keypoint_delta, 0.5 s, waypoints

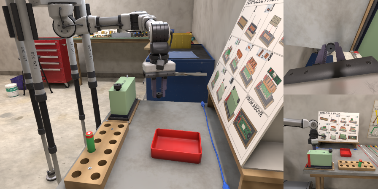R 57 282 706, 0 100 0, -98 0 -20, 24. Camera 327, -1 37 93, 100 3 0

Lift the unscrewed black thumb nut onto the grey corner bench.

R500530500498501492505501505
